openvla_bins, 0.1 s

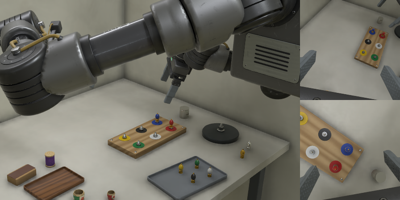R 52 -37 1584, -35 76 55, -6 -60 80, 110. L -205 -62 1305, 26 25 93, 89 31 -33, 110. Base. Camera 771, 3 -91 -42

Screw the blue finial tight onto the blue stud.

done
